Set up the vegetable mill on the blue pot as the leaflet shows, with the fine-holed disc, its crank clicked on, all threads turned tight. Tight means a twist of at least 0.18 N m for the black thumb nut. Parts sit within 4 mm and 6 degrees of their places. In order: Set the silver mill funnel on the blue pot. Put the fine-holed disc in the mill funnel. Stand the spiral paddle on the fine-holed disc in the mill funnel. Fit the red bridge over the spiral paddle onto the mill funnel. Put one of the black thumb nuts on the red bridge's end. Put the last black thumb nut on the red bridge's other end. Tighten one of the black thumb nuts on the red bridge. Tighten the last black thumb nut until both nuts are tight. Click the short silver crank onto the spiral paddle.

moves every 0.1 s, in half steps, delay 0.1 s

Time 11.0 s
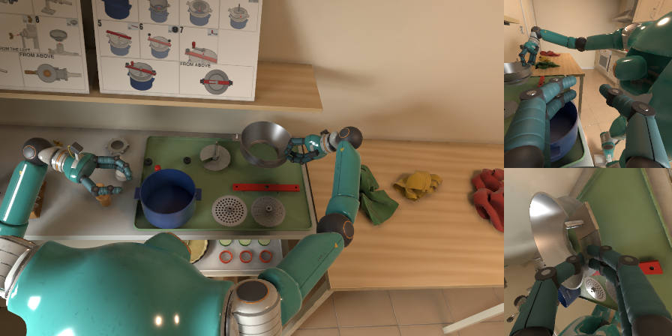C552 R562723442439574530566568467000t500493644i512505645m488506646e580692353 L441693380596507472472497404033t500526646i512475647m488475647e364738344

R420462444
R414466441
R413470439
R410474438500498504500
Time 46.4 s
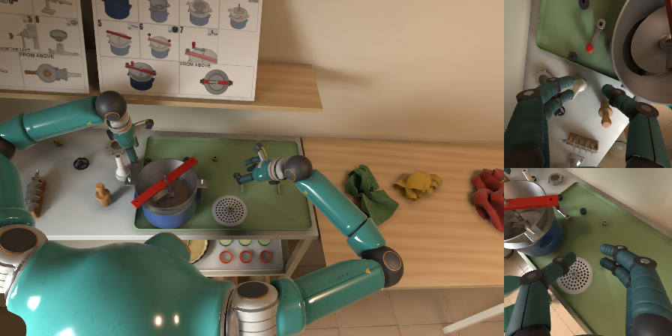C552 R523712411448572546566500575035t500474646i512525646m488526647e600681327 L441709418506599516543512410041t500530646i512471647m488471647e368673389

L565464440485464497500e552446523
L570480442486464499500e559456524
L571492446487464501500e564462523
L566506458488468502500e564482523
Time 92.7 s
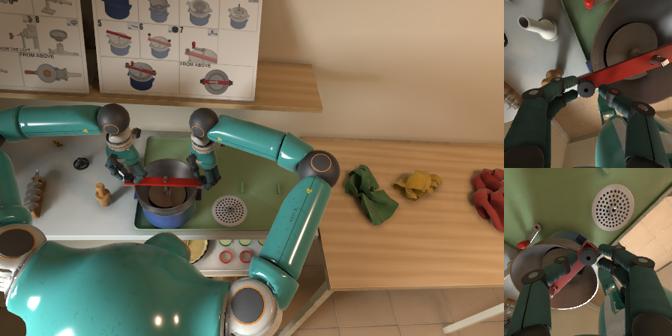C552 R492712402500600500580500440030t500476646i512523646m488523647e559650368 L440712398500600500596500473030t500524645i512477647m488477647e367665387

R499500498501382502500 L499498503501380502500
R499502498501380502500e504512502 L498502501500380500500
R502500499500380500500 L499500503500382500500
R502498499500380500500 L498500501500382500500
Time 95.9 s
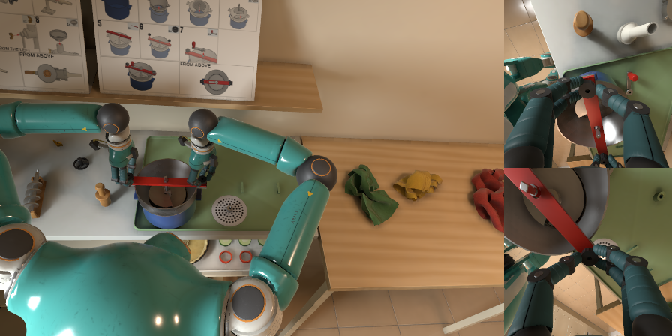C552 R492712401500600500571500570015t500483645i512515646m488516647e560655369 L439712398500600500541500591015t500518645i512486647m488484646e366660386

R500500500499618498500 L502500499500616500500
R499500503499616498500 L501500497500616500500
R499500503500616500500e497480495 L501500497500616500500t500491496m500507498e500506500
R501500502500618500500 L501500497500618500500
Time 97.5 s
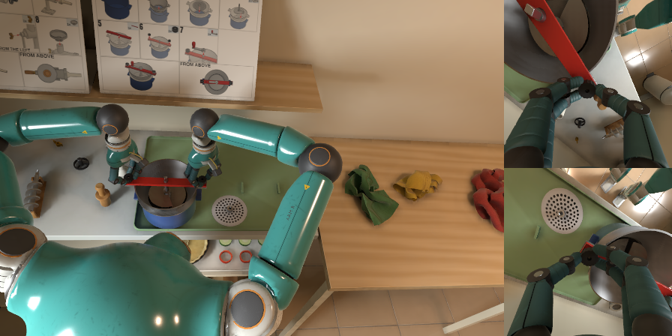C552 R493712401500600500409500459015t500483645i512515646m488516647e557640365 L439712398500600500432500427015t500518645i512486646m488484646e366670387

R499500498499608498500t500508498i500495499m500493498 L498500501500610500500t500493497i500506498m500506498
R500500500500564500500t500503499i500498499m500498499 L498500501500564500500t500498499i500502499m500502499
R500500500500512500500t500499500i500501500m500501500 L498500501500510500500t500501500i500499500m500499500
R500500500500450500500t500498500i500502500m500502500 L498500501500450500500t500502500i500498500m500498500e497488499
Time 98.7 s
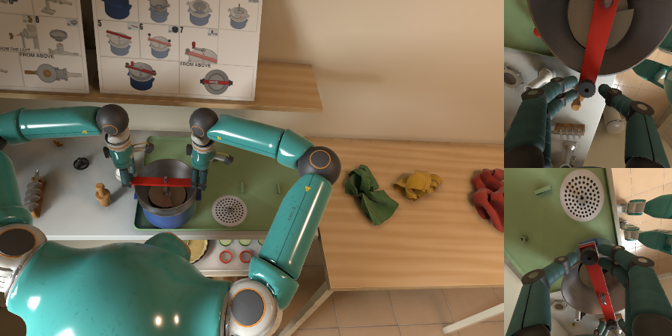C552 R492712402500600500493500400030t500476646i512522646m488523647e558645367 L439712398500600500532500405030t500524646i512477647m488477647e366668387

R499500498500380500500 L501500502500380500500
R499500498500382500500 L500500500500382500500
R497500499501382502500e502510503 L500500500500382500500
R499500498501382502500 L501500502500382500500e499486498
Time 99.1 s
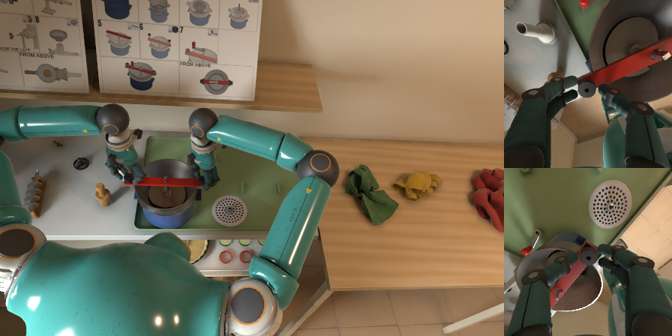C552 R492712402500600500573500432030t500476646i512523646m488523647e559650368 L440712398500600500594500465030t500524646i512477647m488477647e366665387

R499498498501382502500 L501500502501382502500
R500498500500380500500 L499498503501380502500
R502504499500380500500 L498502501500380500500
R502500499501380502500 L499500503500380500500
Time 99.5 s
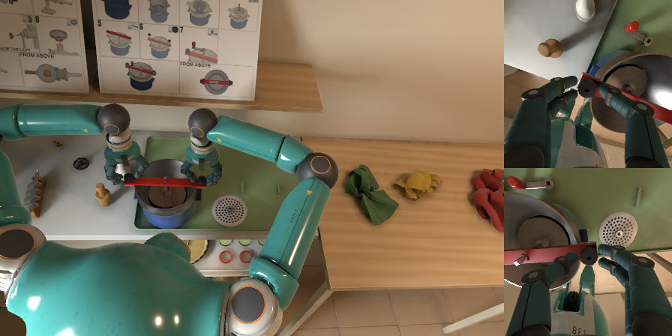C552 R492712401500600500599500513030t500476646i512523646m488523647e559652369 L440712398500600500587500550030t500524646i512477647m488477647e366662387

R501500497501382502500 L498500501500382500500e498486497
R502500499500382500500 L500500500500382500500
R500500500500380500500e498508501 L498500501500380500500
R500500500500380500500 L497500499500378500500
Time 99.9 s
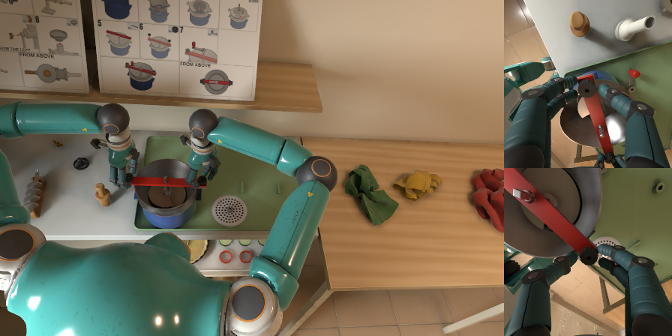C552 R492712401500600500553500585030t500476646i512523646m488523647e560656369 L439712398500600500517500599030t500524646i512477647m488477647e366660386

R500500500501380502500 L497498499500380500500
R502502499500380500500 L499502498500382500500
R503500501500380500500 L500500500500380500500e499486498
R501498502500382500500e501506502 L500500500500380500500
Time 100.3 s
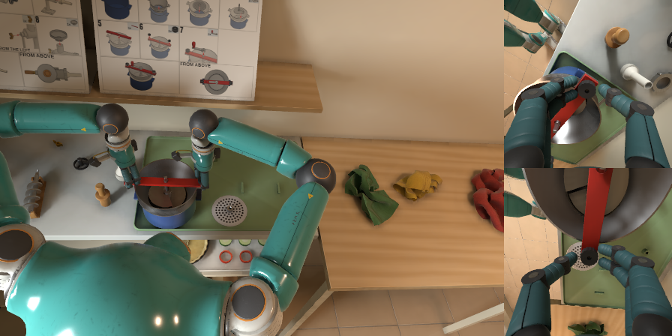C552 R492712401500600500467500594030t500476646i512523646m488523647e560659369 L439712398500600500434500575030t500524646i512477647m488477647e365658385

R503500501500390500500 L499500498500390500500
R500498500500430500500 L499498498500432500500
R500502500498474501500 L499500498498474501500
hold
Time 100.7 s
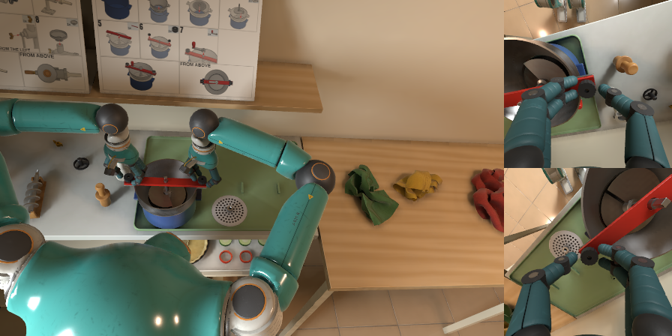C552 R493712401500600500417500556030t500476646i512523646m488523647e560660370 L439712398500600500402500521030t500524646i512477647m488477647e365656385

R500500500500500500500 L500500500500500500500
Rt500504500i500496500m500495500 Lt500495500i500505500m500504500
R499500498500502500500t500505500m500494500 L500500500500502500500t500494500m500505500
R499502498500504500500t500505500i500495500 L500500500500504500500t500494500i500505500m500505500
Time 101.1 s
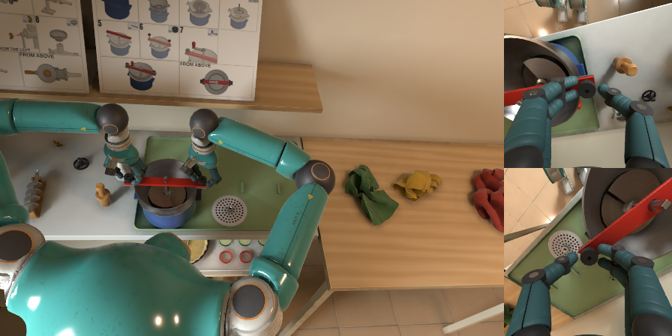C552 R493712401500600500417500556027t500477646i512521646m488521647e560660370 L439712398500600500402500520026t500522646i512479647m488478647e365656385

R500502500500506500500t500505500i500495500m500494500 L500500500500506500500t500494500i500506500m500505500
R500500500500508500500t500505500i500495500m500499500 L500500500500508500500t500494500i500505500m500505500
R500500500500512500500t500501500i500495500 L500500500500512500500t500499500i500506500m500502500
R500500500500524500500i500495500 L500500500500524500500t500496498i500502499m500503499
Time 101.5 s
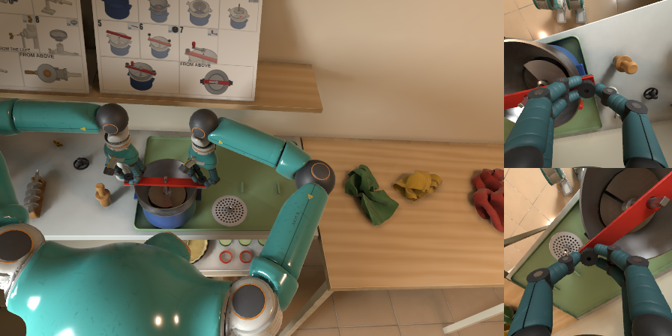C552 R492712401500600500420500560018t500482646i512516647m488518647e560660370 L439712398500600500403500525017t500517647i512483647m488483647e365656385

R499500498500560500500t500505498i500498499m500494498 L500500500500560500500t500491496i500505497m500506497
R499500498500598500500t500509497i500496498m500491497 L501500502500596500500t500487494i500507496m500508496
R500500500499614498500i500498498 L501500502500614500500t500489495i500506497m500507497
R500500500499616498500t500508497i500496498e499482498 L503500501499618498500t500492497i500505498m500506498
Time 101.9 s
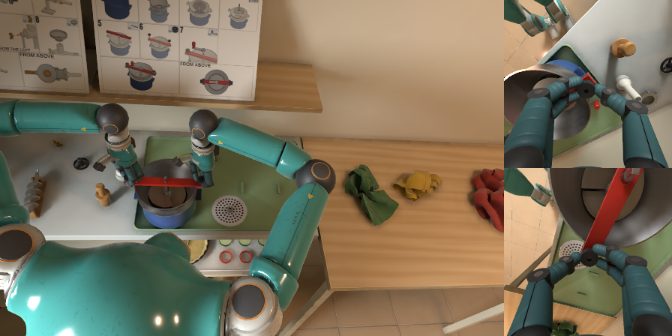C552 R492712401500600500471500596016t500483646i512515646m488517647e560659369 L439712398500600500437500577015t500516645i512484646m488483646e365658385

R499500498502616499500 L502498499499618498500e500504500
R500500500502618499500 L502498499500618500500
R500500500500620500500t500508497i500495498m500491497 L502498499502618499500
R498500501498618501500t500509496i500494498 L502502499500618500500t500491497m500507498
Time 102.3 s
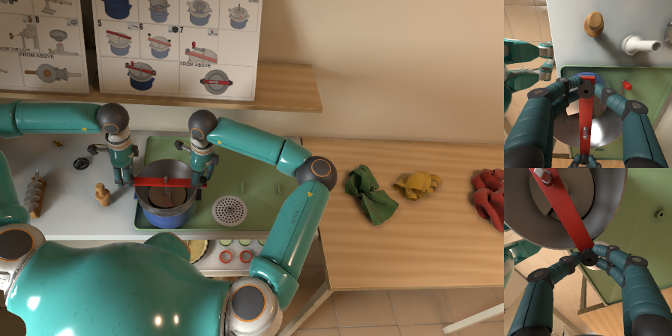C552 R492712401500600501545499589016t500483645i512515646m488517647e560656369 L439712398500600500508500600015t500516645i512484646m488483646e366659386

R498500501499616498500t500510496m500490497 L499500498500616500500t500490496i500506498m500508497
R500500500499618498500i500493498 L499500498500618500500t500489496i500507498m500509497
R500498500500618500500 L499498498500618500500
R500500500500618500500t500510496e498482497 L499498498500618500500e501504502
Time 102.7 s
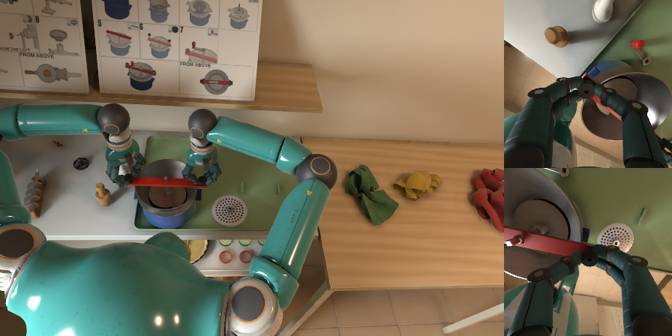C552 R492712401500600500597500523015t500484645i512515646m488517647e559654369 L440713398500600500581500558015t500517646i512485646m488484646e366662386

R499500498500618500500 L498500497500618500500i500506498
R499500498500616500500 L498500497500616500500
R499500498499618498500 L498500497500618500500
R499500498499618498500 L496498498500618500500
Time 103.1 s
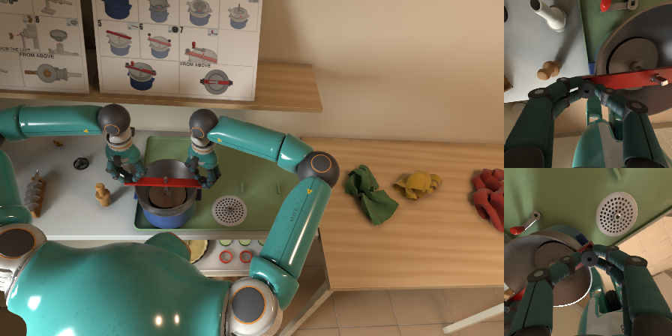C552 R492712402500600500580500440015t500483645i512514646m488517647e559651368 L440713398500600500597500475015t500517646i512485646m488484646e366664387

R499500498500616500500e495480496 L496498498500616500500
R499500498500616500500 L496500498500618500500
R499500498500616500500 L496500498500618500500
R499500498500618500500 L496498498500618500500e497504499
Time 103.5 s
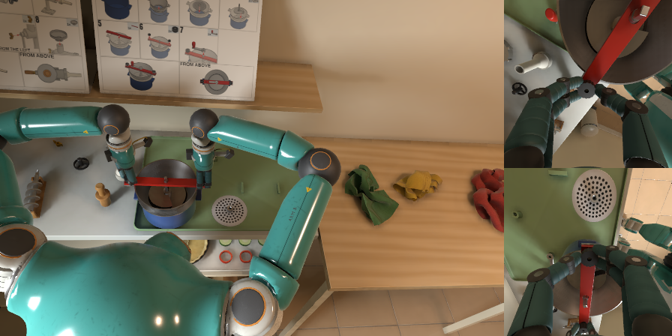C552 R492712402500600500506500400015t500483645i512514646m488517647e558647367 L440713398500600500543500410015t500517646i512485646m488484646e366667387

R499500498500620500500 L495498498500618500500
R499500498499618498500 L496500500500616500500
R499500498499618498500e491476496 L496500500500618500500
R499500498500618500500 L497500502500618500500
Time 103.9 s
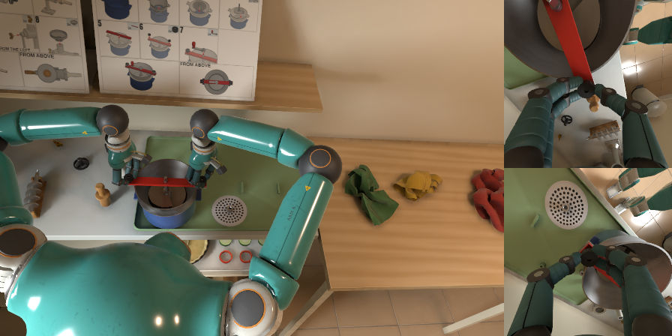C552 R493712401500600500427500431015t500483645i512514646m488517647e558643366 L439713397500600500459500409015t500516646i512485646m488484646e366669387

R499500498500618500500 L498500501500618500500
R499500498500608500500t500508497i500496498m500493497 L498498501500610500500t500492497i500505499m500506498e500502500
R499500498499564498500t500503499i500499499m500497499 L498498501500566500500t500497499i500502499m500502499
R500500500500512500500t500499500i500501500m500501500 L500498500500512500500t500501500i500499500m500499500
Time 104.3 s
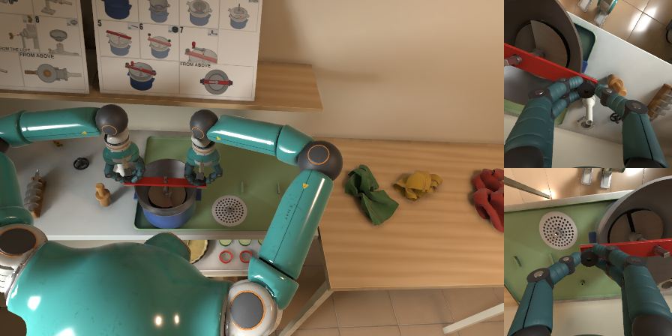C552 R492712401500600500400500504015t500483645i512514646m488517647e556638365 L439713397500600500406500467015t500516646i512484646m488483646e366671387

R501500502500450500500t500498500i500502500m500502500 L500500500500450500500t500502500i500498500m500498500
R499500503500406500500t500497500i500503500m500503500 L502500499500404500500t500503500i500497500m500497500
R498500501500386500500t500496500i500504500m500504500 L502500499500384500500t500504500i500496500m500496500
R498500501501380502500t500494500i500506500m500505500e505516504 L500500500500380500500t500507500i500494500m500495500
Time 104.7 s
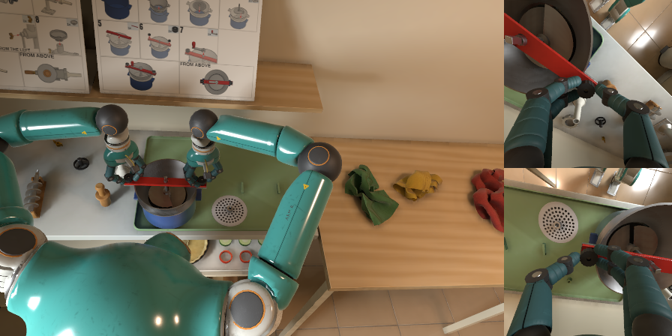C552 R492712401500600500408500462021t500480646i512517646m488519647e557640366 L439712397500600500429500429021t500519646i512482647m488480647e366670387

R498500501501380502500m500503500 L500500500500380500500t500505500m500497500
R498498501500382500500t500498500 L502500499500382500500i500497500m500499500e499484498
R500500500500380500500 L503500501500380500500
R498500501500380500500 L503500501500382500500
